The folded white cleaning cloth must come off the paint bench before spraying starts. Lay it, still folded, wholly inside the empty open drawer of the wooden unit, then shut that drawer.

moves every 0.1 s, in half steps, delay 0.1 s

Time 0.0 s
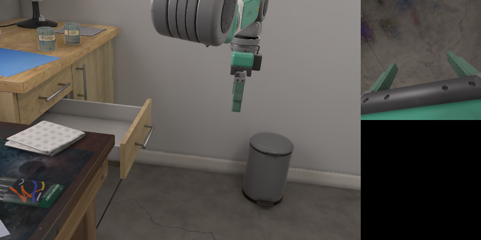C524 R542573456500600500515500599110e508508376

hold
B500496500
B500486500
B501473500
B501461500
B501451500
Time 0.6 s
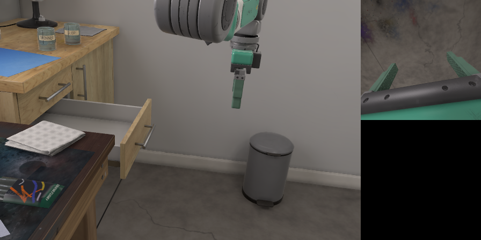C524 R542573461500600500515500599110e509508382

B501444500
B501440500
B501439500
B501442500
B501447500
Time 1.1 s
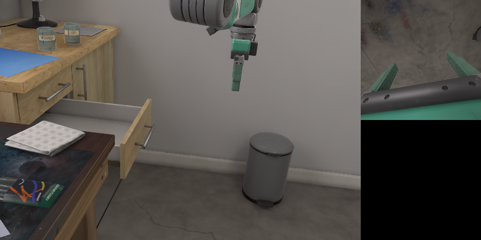C524 R546573492500600500515500599110e513508412

B501455500
B501465500
B500478500
B500490500
hold
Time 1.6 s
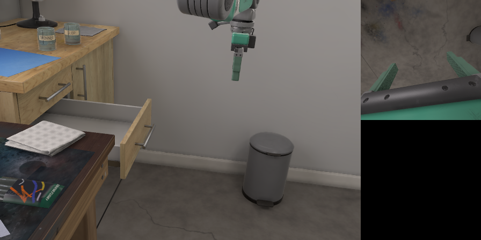C524 R550573515500600500515500599110e516508435

hold
hold
hold
hold
R488498497
R470496495500502500493
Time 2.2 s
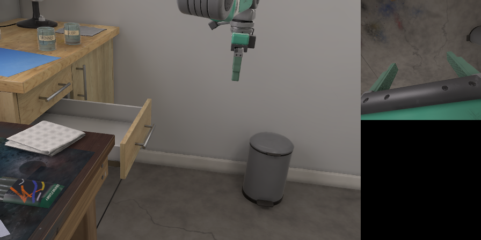C524 R549573515500600500515500599110e516508435

R442494489500504500500
R419494484500506500489
R399492479500506500500
R395492477500506500494
R393492477500508502500
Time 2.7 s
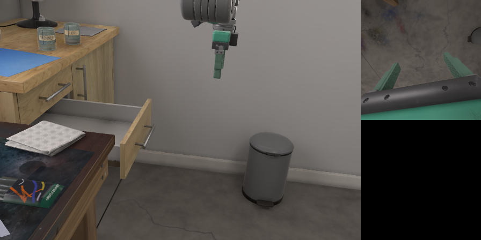C524 R533572512501600500519500598097e517509427

R393492477500508502495
R393490477500506502500
R393490477500506502494
R393492477498506502500
R393492479498506500495
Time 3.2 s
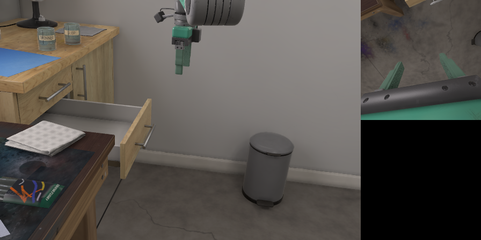C524 R506569506500600501525499597080e518509420

R393490479500506500500
R393490477500506502495
R395490477500508502500
R393490479500508500495
R395486479500506500500
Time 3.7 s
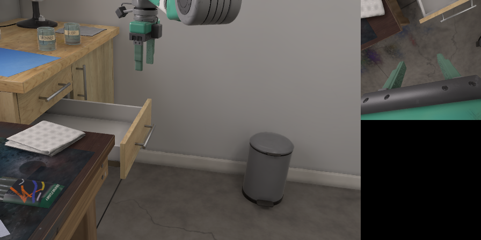C524 R478567500500600500531500595070e515509422

R395484477500504502497
R395484477500506502500
R395482477
R397478479498506500500
R397476479498506500497
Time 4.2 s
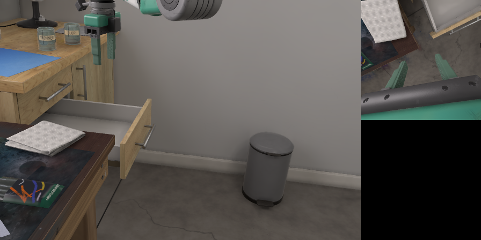C524 R450563495500600501536499593062e506508428

R401474481500506502500
R411476480
R433480485500502500500
R454484490500502500500
R478492495
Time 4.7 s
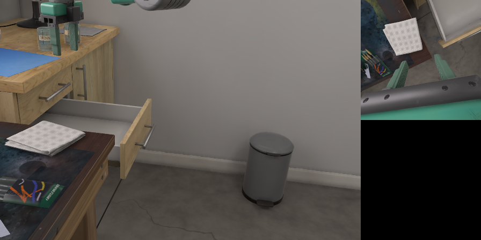C524 R428557490500600500540500592059e493505435

hold
hold
hold
R500502502
R500510500e504510504
R500522500e504524504
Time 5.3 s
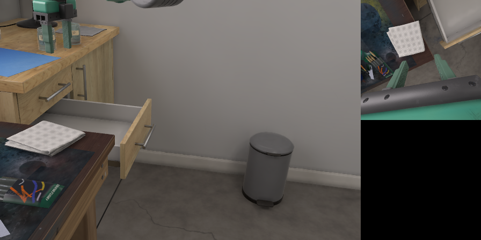C524 R423556489500600500540500591059e491505436

R502536500e502538500
R500546500e500544498
R500554500e500546500
R500554500e500544500
R500546500e500544500
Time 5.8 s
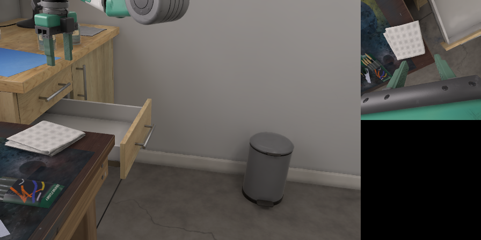C524 R423566489500600500540500591059e492514437

R500544500e500544500
R500544500e500544500
R500542500e500544500
R500542500e500544500
R500544500e500544500
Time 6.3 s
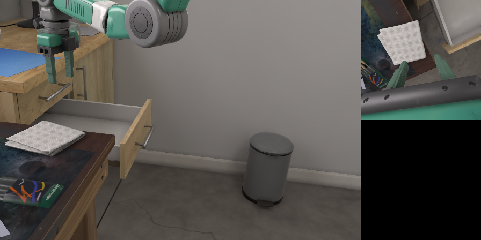C524 R423577489500600500540500591059e492525437

R500544500e500544500
R500544500e500544500
R500542500e500544500
R500542500e500544500
R500542500e500544500
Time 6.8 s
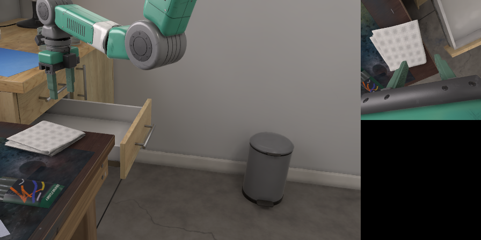C524 R423589489500600500540500591059e492537437

R500544500e500544500
R500542498e500544500
R500534498e500544500
R500522500e500532500
hold
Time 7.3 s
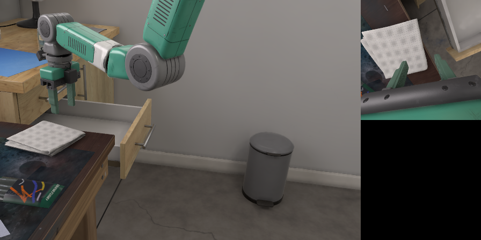C524 R423599489500600500540500591059e492548437

hold
hold
hold
hold
R494518500
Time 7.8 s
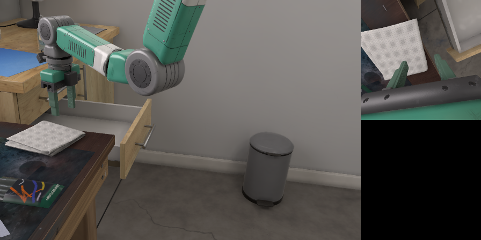C524 R423601489500600500540500591059e492550437

R488536497
R486550497498498500500
R488554497
R492548500
R496536498502500502485
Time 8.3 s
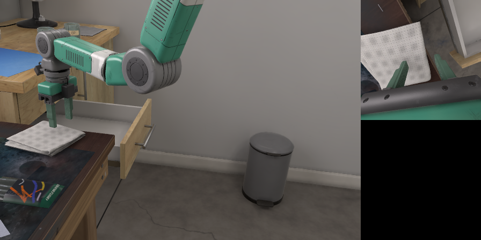C524 R421611489500600499540501592059e490549438

R496518494
R497508488500500500475
R495504488
R497502488500500500490
R495502486502500500490
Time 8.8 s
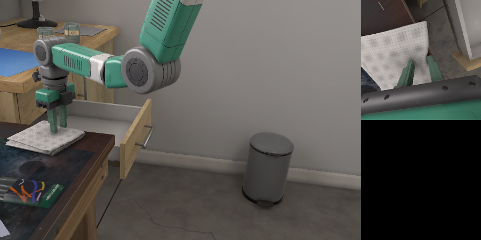C524 R419615487500600499540501592021e490549437

R495502484502500500490
R495502484500500500490
R497504486500500500494
R496504490500500500495
hold
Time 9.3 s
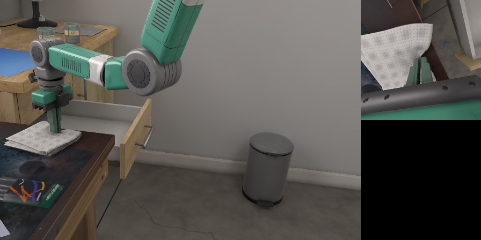C524 R418614484499600500540500592005e490549436

hold
hold
R500502496498500500490
hold
hold
hold
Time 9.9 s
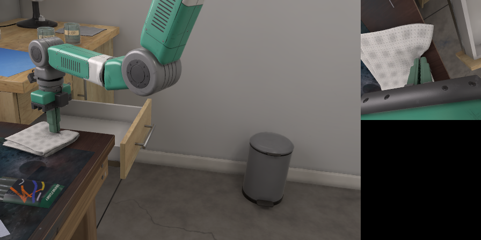C524 R418614483500600500539500592003e490549436

hold
R502486498500498500500
R502464498500496500500
R502436502500494498500
R500416504500490498500
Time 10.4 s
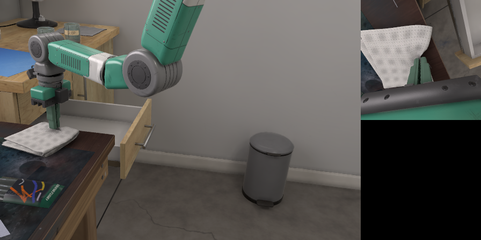C524 R418610483499600500538500593003e491550435

R500406504500486500500
R502402502500482500500
R504400504500478498500
R502406504500476498500
R500432504498482500500e495492532
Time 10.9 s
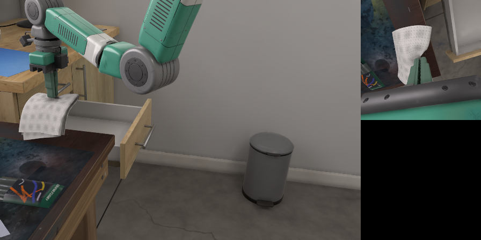C524 R418585484500600500523500597003e489549437

R500464502498488500500e512494543
R494474504500494502500e521490559
R488476501500494504500e530482578
R502488502498496500500e540480582
R516502501e534488554
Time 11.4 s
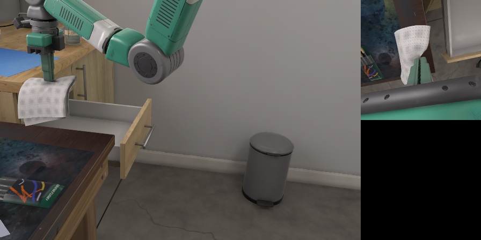C524 R417575484498600501514499599002e492546449

R512504497498498498500
R500500498
hold
hold
hold
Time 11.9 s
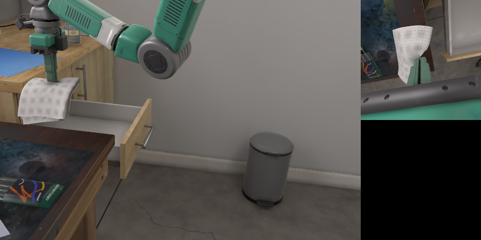C524 R419576484500600500513500599002e496545456

B500497500
B500488500
B501475500
B501463499
B500453499
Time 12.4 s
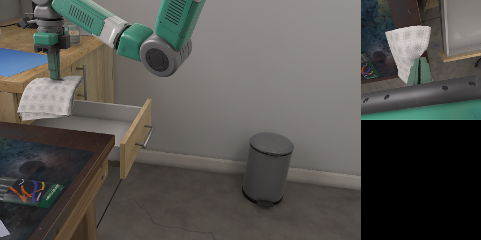C524 R420576491500600500513500599002e497545461

B501445500
R500500502 B502440500
B501437499
B501437499
B502439499
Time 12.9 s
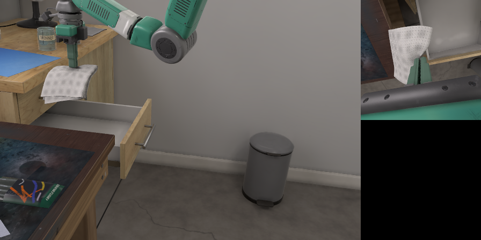C524 R424576523500600500513500599002e501545491

B501444499
B501452500
B501463500
B500473500
B501485500
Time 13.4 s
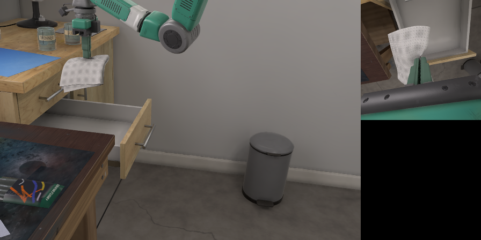C524 R428576550500600500513500599002e505545520

hold
hold
hold
hold
hold
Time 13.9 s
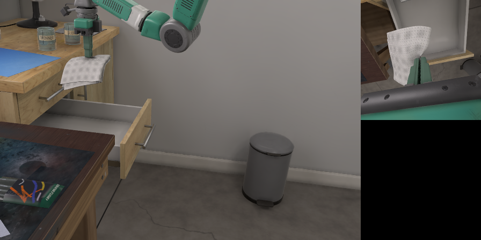C524 R428576552500600500513500599002e505545523

hold
hold
R500502500
R500508500e500510500
R500520500e500522500
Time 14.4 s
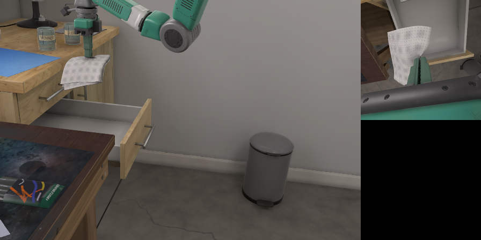C524 R428576552500600500513500599002e505545523

R500534500e500534500
R500544500e500540498
R500552500e502544496
R500548500e502544498
R500546500e502544500
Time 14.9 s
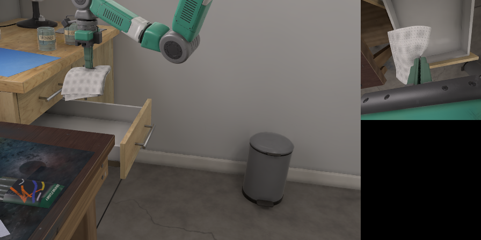C524 R428587552500600500513500599002e505553523

R500544500e500544500
R500540500e500542500
R500540500e500542500
R500542500e500542500
R500544500e500542500
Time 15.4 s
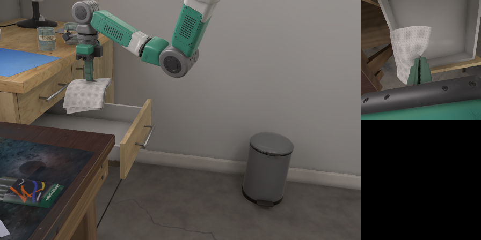C524 R428598552500600500513500599002e506564523

R500538500e500542502
R500540500e500542502
R500540500e500542500
R500540500e498542500
R500542500e500544500
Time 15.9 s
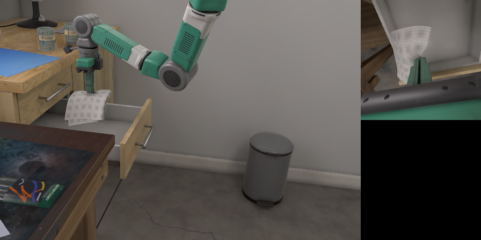C524 R428609552500600500513500599002e506575523

R500544500e500544500
R500538500e498542502
R500526500e498536504
R500512500e498520504
hold
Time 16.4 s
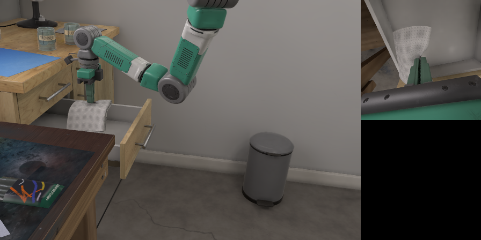C524 R428618552500600500513500599002e505586523

hold
hold
R500502500
hold
hold
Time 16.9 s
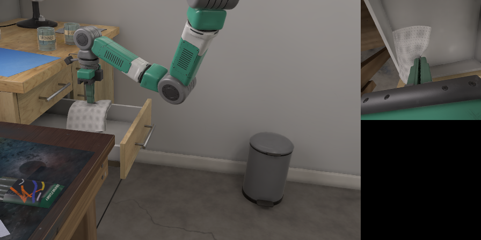C524 R428618552500600500513500599002e505587524

R501512512
R503526526
R504542542
R505552554
R507560558
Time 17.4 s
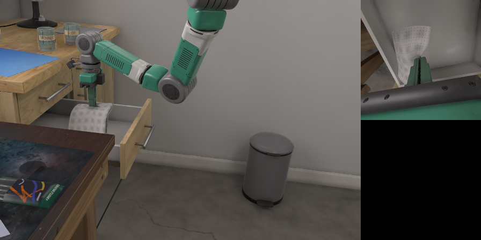C524 R429625558500600500513500599002e506587524

R507560558
R507560554
R506558552
R506558548
R504554542
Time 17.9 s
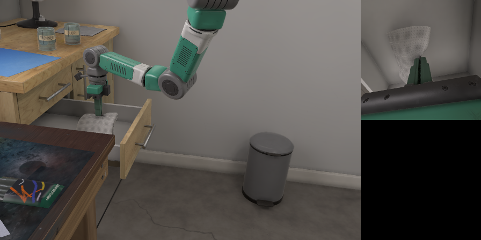C524 R431641573500600499513500599002e505585528

R504554534
R505552530
R503548524
R501544518
R501538514
